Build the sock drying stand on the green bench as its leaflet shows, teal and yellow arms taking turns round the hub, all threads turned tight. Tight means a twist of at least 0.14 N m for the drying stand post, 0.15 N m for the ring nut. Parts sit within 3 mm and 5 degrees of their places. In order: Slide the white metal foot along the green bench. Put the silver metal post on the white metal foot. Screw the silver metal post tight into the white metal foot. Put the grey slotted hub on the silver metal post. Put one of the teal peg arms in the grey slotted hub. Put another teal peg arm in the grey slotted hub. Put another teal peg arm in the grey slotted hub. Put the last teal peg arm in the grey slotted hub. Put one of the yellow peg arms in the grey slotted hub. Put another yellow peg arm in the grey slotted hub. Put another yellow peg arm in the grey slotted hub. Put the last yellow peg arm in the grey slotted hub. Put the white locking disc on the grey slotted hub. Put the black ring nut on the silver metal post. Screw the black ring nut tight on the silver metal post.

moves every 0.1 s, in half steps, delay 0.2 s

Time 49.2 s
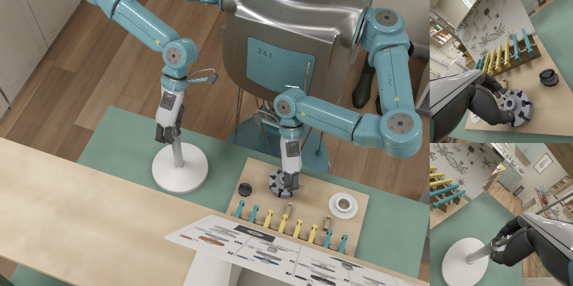C560 R466801432502600500447501415028t514524624i521569625m504567624e426739503 L541835416500600500487500599041t515482624i521425625m505425625e600769409

R497500499501570502500t505519495
R497500499503540501500
R497500497503516501500
hold
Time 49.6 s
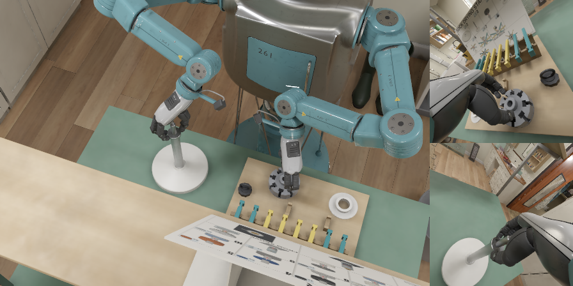C560 R466801432501600499407501463028t514524624i521569625m504567624e436735489 L541835416500600500487500599041t515482624i521425625m505425625e600769409

hold
R497500497501498502500t503515497i499492498m500498499
R497500497501496502500t501505499i500497499m500499499
R497500497502492499500t500499500i500501500m500501500
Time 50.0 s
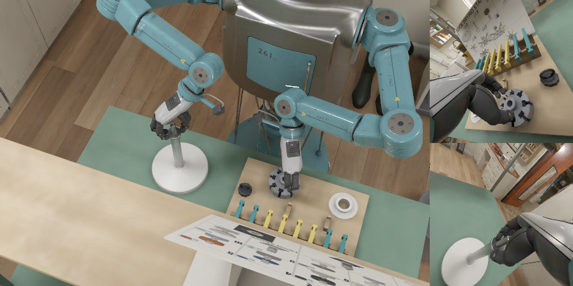C560 R466801432501600499405501470029t514524624i521569625m504566624e437735487 L541835416500600500487500599041t515482624i521425625m505425625e600769409

R497500499502486499500t500499500m500502500
R497500499500468500500t500499500i500502500m500503500e483498523
R499500498500446500500t500499500i500503500m500503500
R500500500503422501500t500496500i500506501m500507501
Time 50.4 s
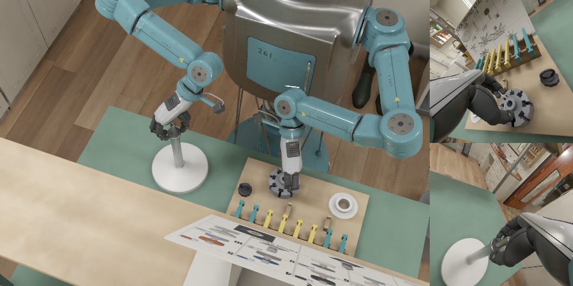C560 R466801432501600499407501463032t514521624i521569625m504567624e436736488 L541835416500600500487500599041t515482624i521425625m505425625e600769409

R500500500503406501500t501495500m500507501
R500500500500398500500i500504500m500506501e444536580
R500500500499396498500t501498500i500502500
R500500500499398498500i500502500e464534569
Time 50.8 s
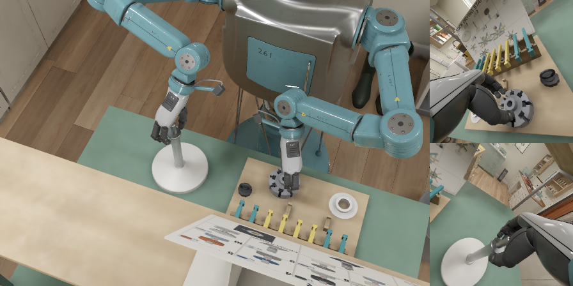C560 R466801431500600501446501416043t514517624i521575626m504575625e425741504 L541835416500600500487500599041t515482624i521425625m505425625e600769409

R499500498500404500500m500501500
R499500498500408500500
R501500497499412498500
R501500497499412498500e491546488
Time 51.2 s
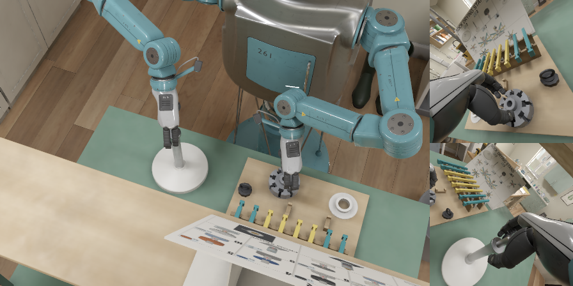C560 R466801431500600501507501400046t515516624i521577625m504577625e420746513 L541835416500600500487500599041t515482624i521425625m505425625e600769409

R500500500500406500500e497560469
R500502500500400500500
R500500500500398500500
R503498501500396500500e528512426
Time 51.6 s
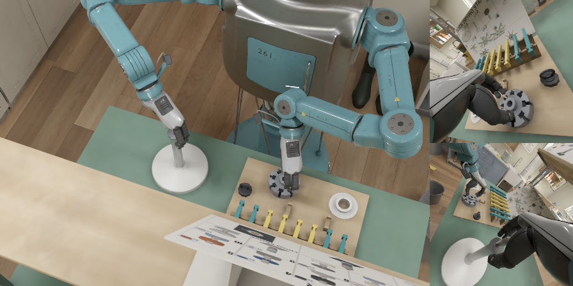C560 R466801431499600501567501426046t515516624i521577625m504577625e418755511 L541835416500600500487500599041t515482624i521425625m505425625e600769409

R503500503500396500500
R503500501500412500500
R500502500501450502500
hold
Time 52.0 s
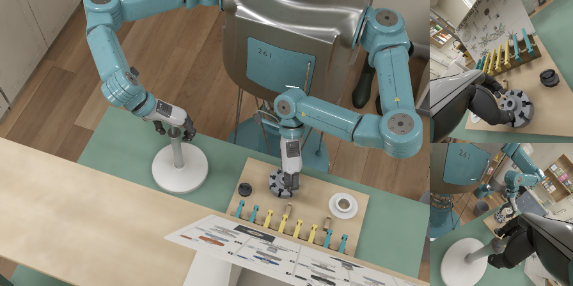C560 R467801432500600500600500493046t515516624i521577625m504577625e423760497 L541835416500600500487500599041t515482624i521425625m505425625e600769409

R499500503501498502500
hold
R500502500500490500500
R500502500500468500500e517496472
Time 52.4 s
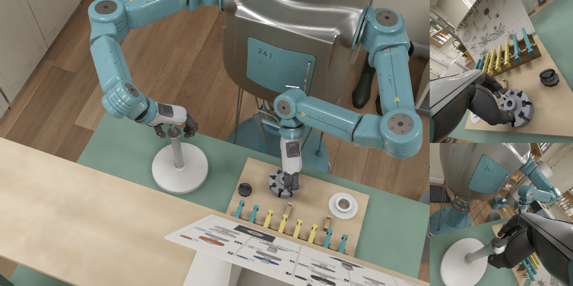C560 R467801432500600500599500515046t515516624i521577625m504577625e426761492 L541835416500600500487500599041t515482624i521425625m505425625e600769409

R500500500500456500500
R502498499500472500500
R500500500
hold
